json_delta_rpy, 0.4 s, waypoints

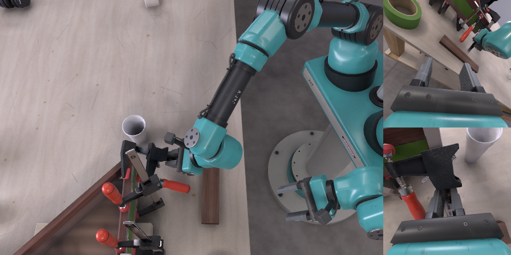R 746 50 979, 65 -37 -66, -41 -91 10, 19. L 509 284 1050, 84 -24 -49, -1 -91 41, 59. Camera 758 446 1923, -9 -45 -89, -95 30 -6

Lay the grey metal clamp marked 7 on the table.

{"right": {"position": {"x": -48.5, "y": -32.2, "z": 32.8}, "rotation": {"roll": -0.3, "pitch": 4.2, "yaw": 1.3}, "grip": 0.00}, "left": {"position": {"x": -0.1, "y": -0.1, "z": 0.1}}}
